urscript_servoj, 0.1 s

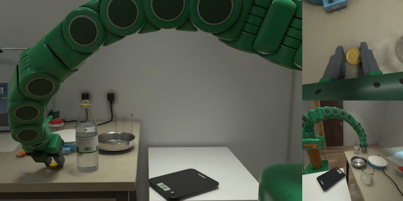R joints -58 23 -14 14 -37 20 -67, 433 700 21, 66 -7 -75, -11 -99 0, 31. Camera -393 418 344, 99 -2 -16, -2 -100 0
servoj([-1.0127, 0.4037, -0.2492, 0.2418, -0.6512, 0.3473, -1.1753])
rq_move(172)

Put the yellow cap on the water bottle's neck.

servoj([-1.0174, 0.3979, -0.2460, 0.2419, -0.6407, 0.3502, -1.1922])
rq_move(254)
